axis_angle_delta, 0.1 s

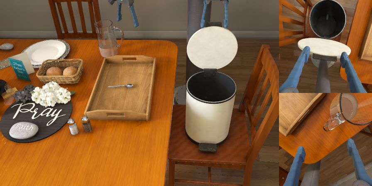R 472 -136 963, 0 0 -100, 17 -99 0, 124. L 325 370 1067, 9 7 -99, 66 -75 0, 92. Camera 1326 1117 1743, -43 -61 -66, -77 63 -9

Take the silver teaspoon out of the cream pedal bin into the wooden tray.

left position: -0.1 -0.1 -0.4; rotation: -0.47 -0.87 0.14 0.1
